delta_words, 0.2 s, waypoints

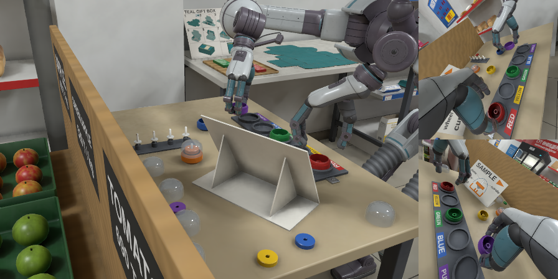R 96 404 1105, -1 100 -1, -38 -1 -92, 49, tips 22 23 153, 30 93 154, 6 92 154. L 275 393 845, 0 100 0, 97 0 -26, 68, tips 21 -14 153, 30 -101 155, 6 -102 155. Base. Camera 477, 1 43 90, 100 -1 0

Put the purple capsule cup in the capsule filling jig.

R right 27 down 3 away 35 cw 2 close 15t501514498i500490498m500495499 L right 0 tipaway 0 open 1t500500500i500500500m500499500 B500500500
